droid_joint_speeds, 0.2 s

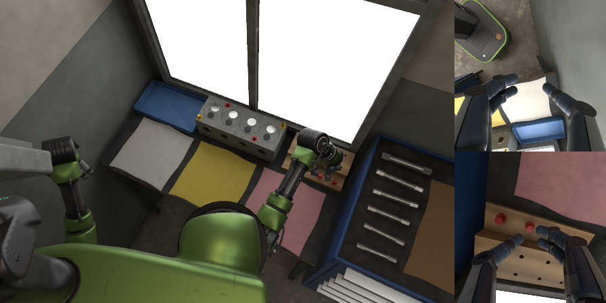R joints 36 12 94 -33 -86 -122, 443 -549 61, 0 3 -100, 13 99 3, 20, tips 0 -19 146, 12 18 147, -12 18 147. L joints 0 4 131 -25 -102 -153, 468 268 214, 0 0 -100, 76 64 0, 40, tips 0 29 146, 12 -28 147, -12 -28 147. Torso joints 648. Base. Camera -28 -263 1247, 44 4 -90, -6 -100 -7

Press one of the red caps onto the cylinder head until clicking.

[0.00, -0.01, -0.06, 0.00, 0.06, 0.04, 0.84, 0.000, 0.000, 0.000, 0.000, 0.000, 0.000, 0.000, 0.000, 0.000, 0.00, 0.00, 0.00, 0.00, 0.00, 0.00, 0.68, 0.000, 0.000, 0.000, 0.000, 0.000, 0.000, 0.000, 0.000, 0.000, 0.000, 0.000, 0.000, 0.00]
